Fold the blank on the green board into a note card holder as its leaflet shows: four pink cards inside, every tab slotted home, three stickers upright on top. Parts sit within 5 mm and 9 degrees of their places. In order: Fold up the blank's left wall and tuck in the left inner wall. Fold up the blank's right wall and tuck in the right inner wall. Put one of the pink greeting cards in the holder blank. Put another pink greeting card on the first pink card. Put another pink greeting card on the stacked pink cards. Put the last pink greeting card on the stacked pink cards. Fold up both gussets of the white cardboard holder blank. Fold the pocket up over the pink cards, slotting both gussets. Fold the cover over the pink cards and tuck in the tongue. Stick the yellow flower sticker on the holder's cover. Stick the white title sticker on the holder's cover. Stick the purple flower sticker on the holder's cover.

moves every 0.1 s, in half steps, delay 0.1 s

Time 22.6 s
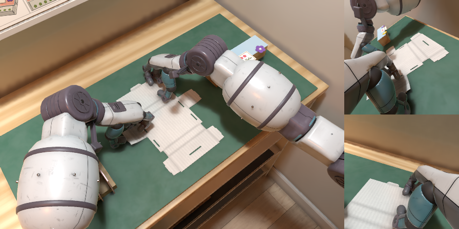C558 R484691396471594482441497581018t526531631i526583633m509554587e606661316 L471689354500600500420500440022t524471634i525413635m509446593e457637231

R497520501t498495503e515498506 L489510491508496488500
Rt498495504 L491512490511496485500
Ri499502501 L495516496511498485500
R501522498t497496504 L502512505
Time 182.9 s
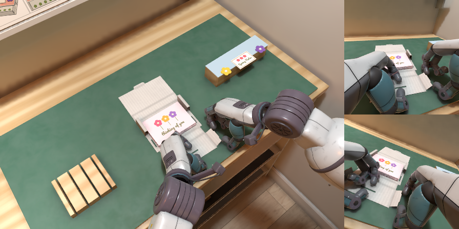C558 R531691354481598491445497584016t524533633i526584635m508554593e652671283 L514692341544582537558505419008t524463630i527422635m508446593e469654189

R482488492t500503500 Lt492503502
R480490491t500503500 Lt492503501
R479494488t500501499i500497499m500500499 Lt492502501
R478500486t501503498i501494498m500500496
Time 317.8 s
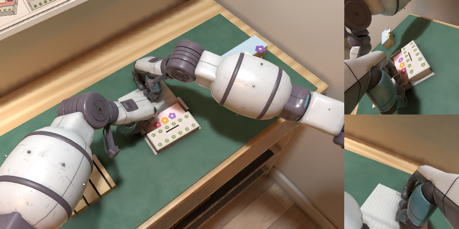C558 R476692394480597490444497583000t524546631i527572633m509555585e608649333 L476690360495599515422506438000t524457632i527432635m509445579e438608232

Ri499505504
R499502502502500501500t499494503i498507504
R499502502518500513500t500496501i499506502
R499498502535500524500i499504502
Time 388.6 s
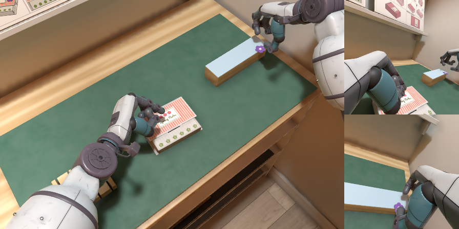C558 R568670426486599499468497595023t524528633i525588635m509554593e625666308 L490673362568562540530527409000t530445600i526441653m509446593e435614211

R501544503500498500500
R502536501
R500526500
R500514500
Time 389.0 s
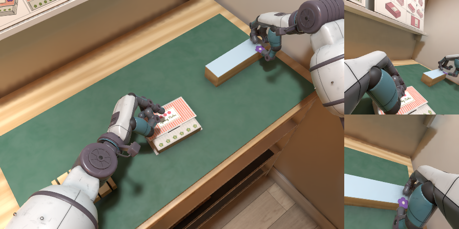C558 R568678426486599498467497594023t524528633i525588635m509554593e626668306 L491673362568562540530527409000t530445600i526441653m509446593e435614211

hold
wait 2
R501504498t500502500i500499501
R499502497i500499501
Rt500503499i500497499m500500497
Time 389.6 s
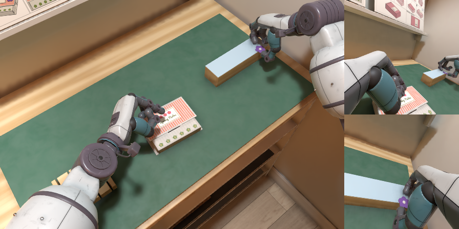C558 R568679427486599499467496594022t524529633i525588635m509554593e626668305 L491673362568562540530527409000t530445600i526441653m509446593e435614211

Rt500503499i500497499m500499496
R501502498
Rt500502500i500498500m500500496
Rm500500496
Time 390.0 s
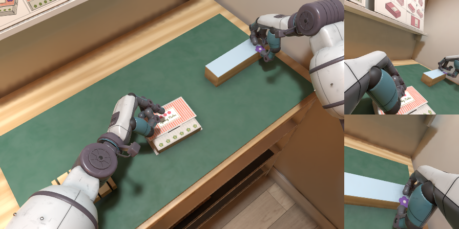C558 R568679426486599499467497594017t524532632i526585634m509553589e626668305 L491673362568562540530527409000t530445600i526441653m509446593e435614211

Rt500502500m500500496
Rt500502500i500498501m500500496
Rm500500497
Rt500502500i500498500m500501497
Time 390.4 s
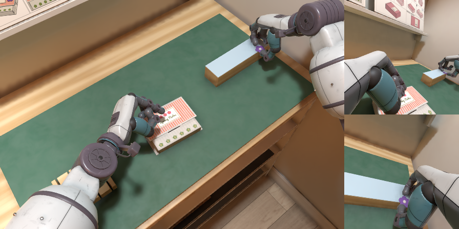C558 R568679426486599499467497594014t524534632i526583634m509554584e626668305 L491673362568562540530527409000t530445600i526441653m509446593e435614211

R500502500t500502500i500498500m500501498
Rt500502500i500498500m500502498
Rt500502500i500498500m500501499
Ri500498500
Rt500502500i500498500
hold
Ri500497499
R500498500
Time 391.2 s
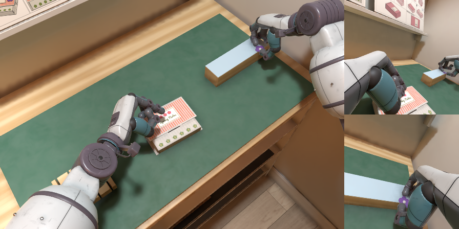C558 R568679426486599499467497594011t524537633i526581635m509555581e626668305 L491673362568562540530527409000t530445600i526441653m509446593e435614211

R499490497
R491472491t500502499i500498500
R479460484
R458468466500502500500i500498500
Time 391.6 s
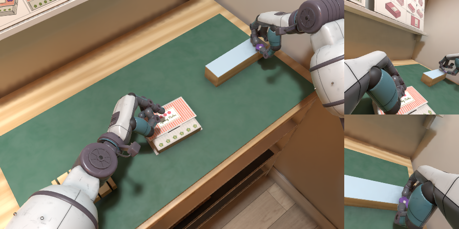C558 R567675425486599499467496594009t524538633i526579634m509555581e626668305 L491673362568562540530527409000t530445600i526441653m509446593e435614211

R440482452e499504487
R426494439500504500500e505506483
R421500432500504500500t500503499i500497499e511506485
R414508427498504499500e499508482
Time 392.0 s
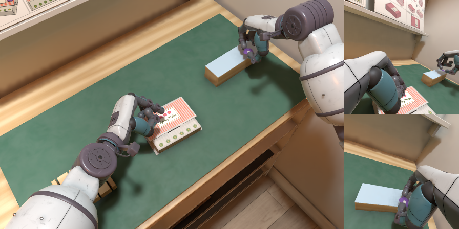C558 R554672414486599499469496595009t524538633i526579635m509555581e624669303 L490672362568562541530527409000t530445600i526441653m509446593e435614211

R413506429500504500500e502504490
R413504429499504502500e493504490
R416506428499504502500e496502498
R413506429499504502500e486500498
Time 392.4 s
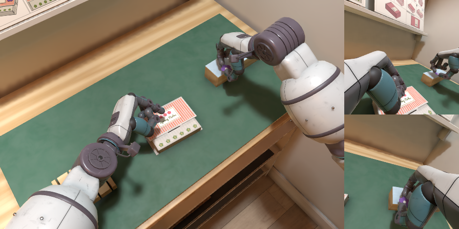C558 R535673398486599500473496596009t524538633i526579635m509555581e624670300 L491673362568562540530527409000t530445600i526441653m509446593e435614211

R415504430500504500500e484496506
R415506430498504499500e476498505
R419510431498504499500e479496513
R428512440499504502500e476498505
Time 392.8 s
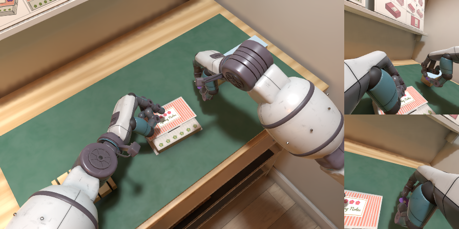C558 R517674383486599500476497597009t524538633i526579635m509555581e621670300 L491673362568562540530527409000t530445600i526441653m509446593e435614211

R442518453e484496506
R460530467e501494513
R478536481e508496508
R491528490e503502497
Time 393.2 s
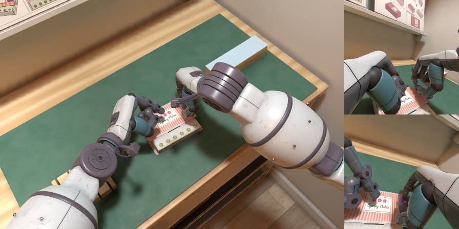C558 R506679374486599501478496597009t524538633i526579635m509555581e618669302 L490672362568562541530527409000t530445600i526441653m509446593e435614211

R497510497e501502498
hold
R500498500500502500500
hold
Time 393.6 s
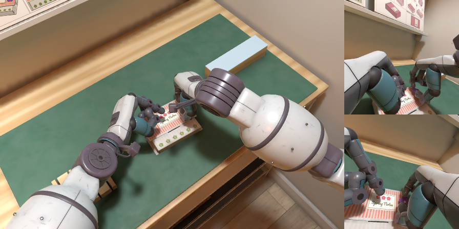C558 R505681373485599500478497597009t524538633i526579635m509555581e619669302 L490672362568562541530527409000t530445600i526441653m509446593e435614211

hold
R499506497500496500500 L519510511
R496512494500492500500 L536520523
R497516497 L545526527
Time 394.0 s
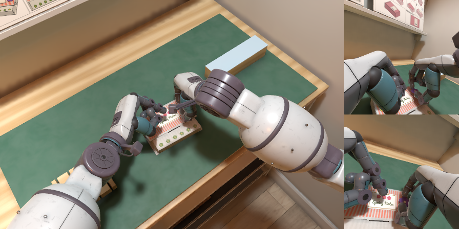C558 R505682372486599500477497597009t524538633i526579635m509555581e619669302 L492673363568562541530527409000t530445600i526441653m509446593e435614212

R499512502 L540524524
L529522519
R500502500 L521522512
L512520508
